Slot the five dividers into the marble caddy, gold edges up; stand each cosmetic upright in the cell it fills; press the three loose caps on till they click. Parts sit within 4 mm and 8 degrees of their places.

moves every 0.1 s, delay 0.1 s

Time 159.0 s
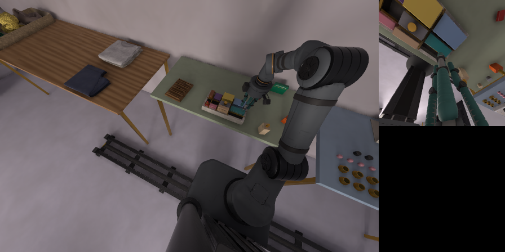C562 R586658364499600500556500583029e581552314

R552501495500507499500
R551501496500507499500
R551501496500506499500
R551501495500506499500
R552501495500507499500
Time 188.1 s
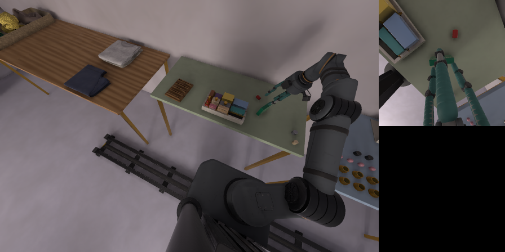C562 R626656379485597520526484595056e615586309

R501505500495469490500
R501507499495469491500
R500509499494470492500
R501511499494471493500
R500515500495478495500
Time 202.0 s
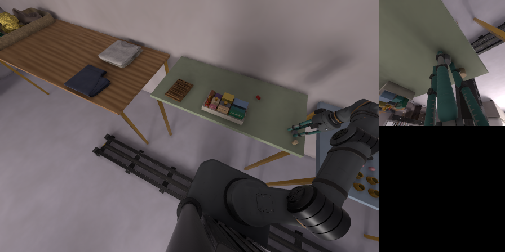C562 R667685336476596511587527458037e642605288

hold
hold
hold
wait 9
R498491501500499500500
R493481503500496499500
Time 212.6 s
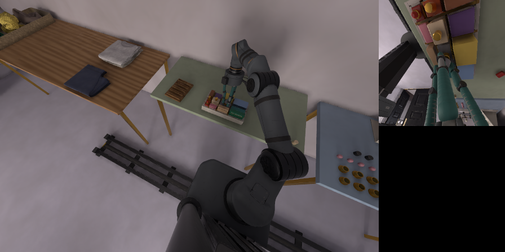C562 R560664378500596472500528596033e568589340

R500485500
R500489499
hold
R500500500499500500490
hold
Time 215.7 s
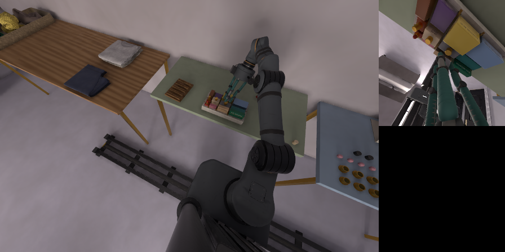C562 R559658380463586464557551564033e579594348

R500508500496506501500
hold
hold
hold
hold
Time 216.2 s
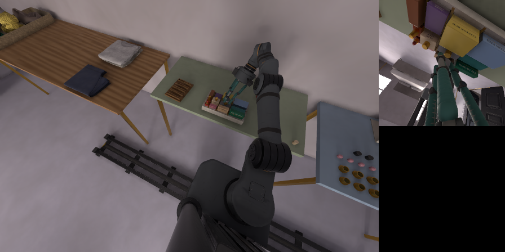C562 R559661380457582463563557553033e581598349

R499500501500500500490
hold
R500500500
hold
hold
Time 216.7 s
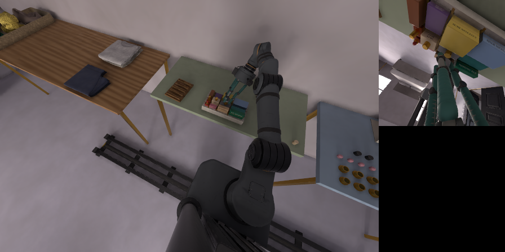C562 R559661380457582463563557553033e581598349

R500500500500500500504
hold
hold
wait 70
R502499498503493498500e498497497
R504498495507485496500
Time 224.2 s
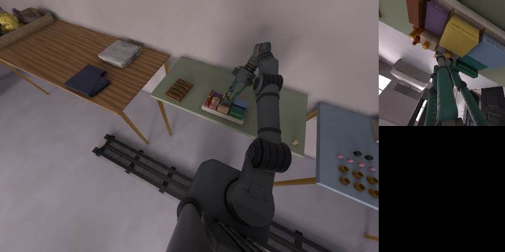C562 R559661380457582463563557553033e581598349

R506496493509478495500
R507495491508473494500
R507495491507470493500
R507496491506469493500
R508495491504469493490e482485489
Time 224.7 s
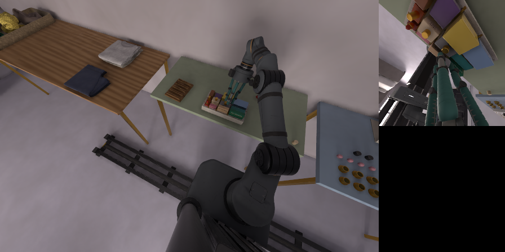C562 R562659376481591463538542582033e575590345

R508495491503469493500e482487491
R508495491501469493500e482487490
R508494491499469493500
R508494491497469492504
R508495492495470492500
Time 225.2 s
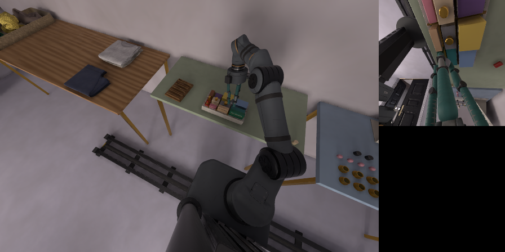C562 R566656371514593466489536593033e566581338

R507495492493470491500
R507496492492470491500
R507497491490471491500
R508499491489472490500e482498491
R507503492488473490500e482504493
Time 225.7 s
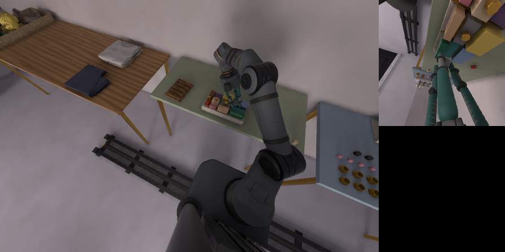C562 R571654367546584472448551568033e555576334

R507508493487475490490
R505514494489482493500
R502517497493489496500
R501512498497495498500
R500504499500499499504
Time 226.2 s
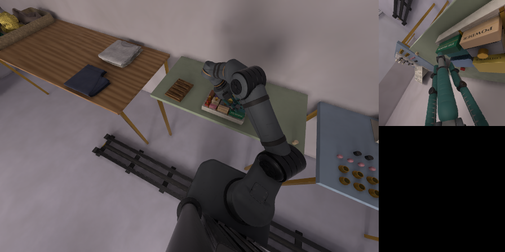C562 R574659363567571479436570532033e547579332

R500500500
hold
hold
hold
hold
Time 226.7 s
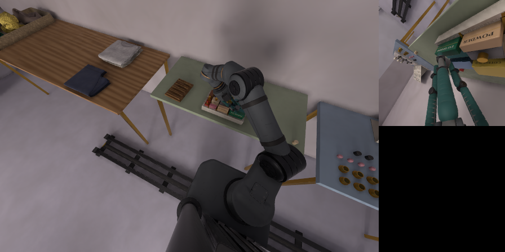C562 R574660363568570480437571532033e547580332

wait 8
R500503500
R501506500
R501509500500500501490
R500510500
R499509500
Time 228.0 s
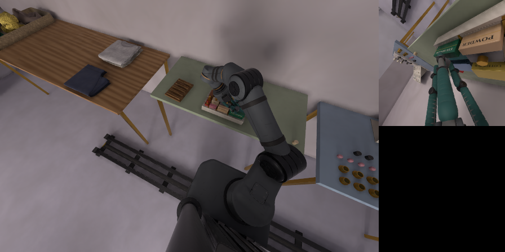C562 R574663363568571479436570532033e547581332

R499507500
R500503500500499500504
hold
R500500500500500500500
hold
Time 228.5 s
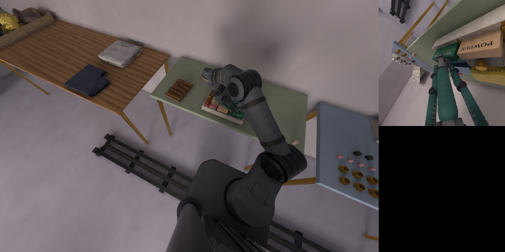C562 R574665363568571480436570531033e547583333

hold
hold
hold
R500500500500500500511
hold
hold
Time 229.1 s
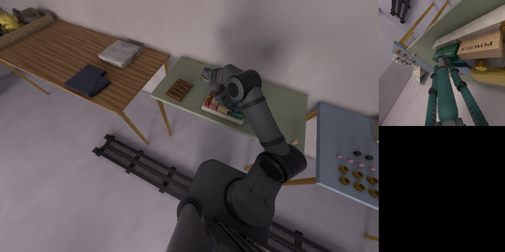C562 R574666363568571480436570531036e547583333

hold
hold
hold
R500489500
R500478500
R500470499501503502500
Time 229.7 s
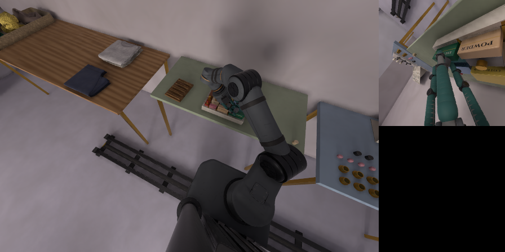C563 R574664363568571480436570531044e547582332

R500470499502507504504
R501482499505514509500e519489498
R501497498507522513500
R502506498506527515500
R501509499505527515500
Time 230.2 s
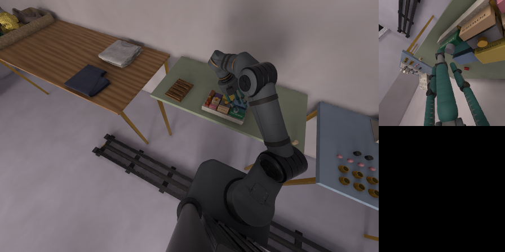C562 R574653363553580473436559549048e555574331

R499508499504523512500
R500506499502518509500
R499503499501510505500
hold
hold
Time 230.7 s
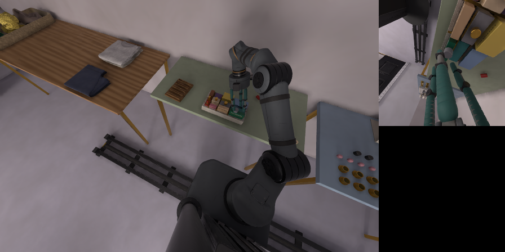C562 R574656362525590463450544574048e566576333

hold
R502503500
R502507500
R501509500
R500509500
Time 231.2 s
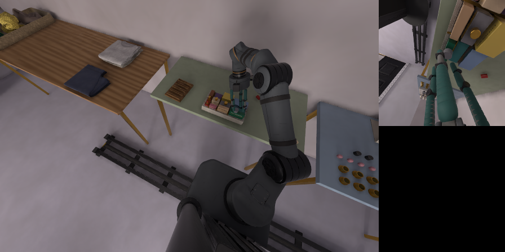C562 R574658362524590463450544574048e567576333

R500509500
R500509500
R500506500
R500503500500500501479
R500502500
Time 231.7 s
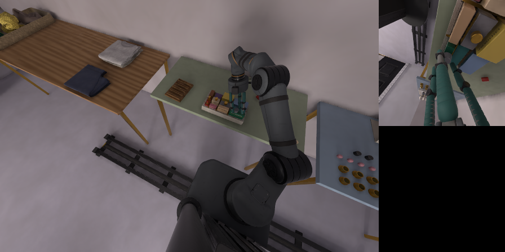C562 R574662362525590463450544574048e567579334

hold
hold
hold
R500500500
hold
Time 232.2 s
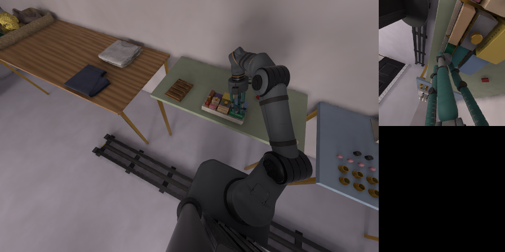C562 R574663362524590463449544574034e567579334

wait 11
R500499500
R499491501501502500500
R498483502502505500500e502495498
R494483504504514500500
R491487505505524501500
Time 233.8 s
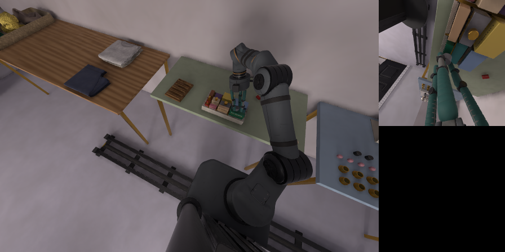C562 R573658363522591464454542578034e568577333

R490492507505529502500
R489495508504530502500
R489497508503530502500
R488499508503530502500
R489500508502531502500e513509501
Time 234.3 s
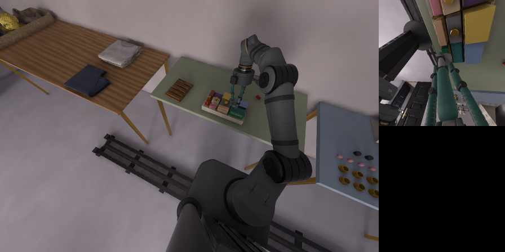C562 R568654367500594465502535594034e573577334

R489500508500531502500e513512500
R489500508498530503500
R488502508497530503500
R488504508497529503500
R490506508496527503500
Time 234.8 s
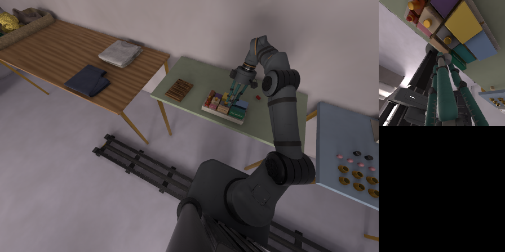C562 R561655371478592469552538577034e579583335

R493508506496521503500
R495511504498515503500
R497508502499507501500
R499502500500502500500
hold
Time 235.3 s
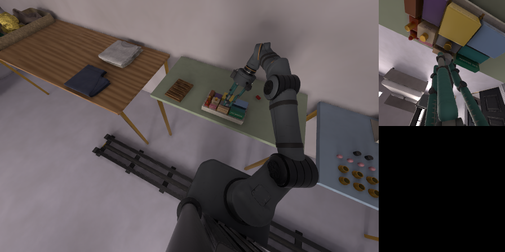C562 R558659374466590472570544557034e583588335

R500500500
hold
hold
hold
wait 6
R500501504
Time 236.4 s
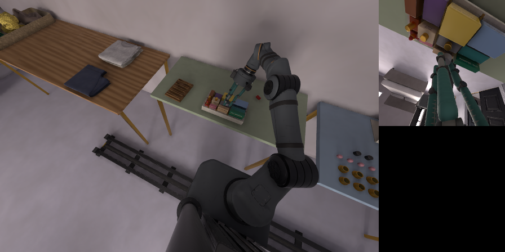C562 R558659374466590473569544557034e583588335

R500501507500499500500
R500501509
R500501510500498500500
R500501509
R500503509500499500500
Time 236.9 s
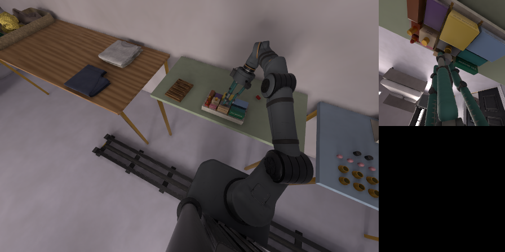C562 R558659377466590472568544558034e582589339

R500507505
R500511502
R500508500
R500503500
hold
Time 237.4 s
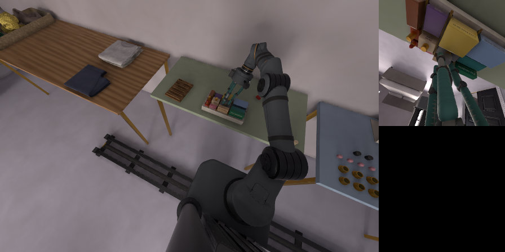C562 R558663379466590471568545559034e581592342

hold
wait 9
R500504500
R500508500
R500509500
R499507500e501509499
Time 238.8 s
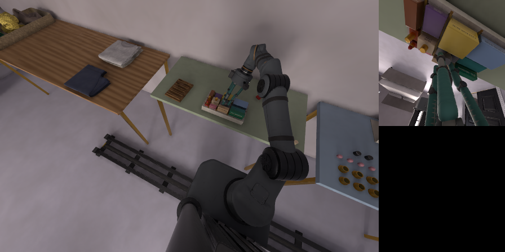C562 R558665379466590471568544559034e581593342

R499507499e501508499
R499509499
hold
hold
R499504500
R499499500
